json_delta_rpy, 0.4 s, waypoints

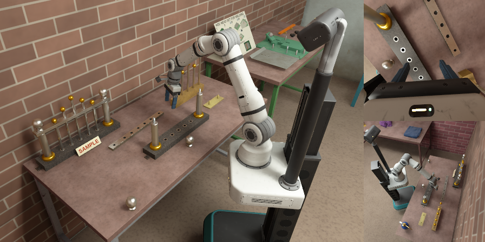R 491 -333 961, 13 8 -99, 52 -85 0, 79. Base. Camera 307 1081 1864, 7 -81 -58, -100 -9 1

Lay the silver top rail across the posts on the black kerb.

{"arm": {"position": {"x": 131.6, "y": 28.6, "z": -67.0}, "rotation": {"roll": -4.9, "pitch": 7.7, "yaw": 18.9}}, "base": {"forward": 0.2, "left": 0.0, "turn_left": 0.0}}
